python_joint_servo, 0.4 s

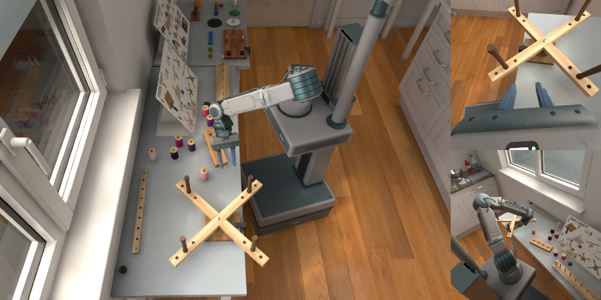R joints -67 51 -66 126 93 77 38, 453 229 929, 4 58 -82, 100 -6 1, 41. Torso joints 539. Base. Camera 701 989 2065, -18 -58 -79, -96 29 0
arm.servo_j([-1.165, 0.886, -1.160, 2.206, 1.624, 1.338, 0.668])
arm.gripper.move(0.041)
torso.move(0.539)
base.move(0.000, 0.000, 0.000)

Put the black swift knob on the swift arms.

arm.servo_j([-0.925, 0.923, -1.180, 2.277, 1.542, 1.447, 0.428])
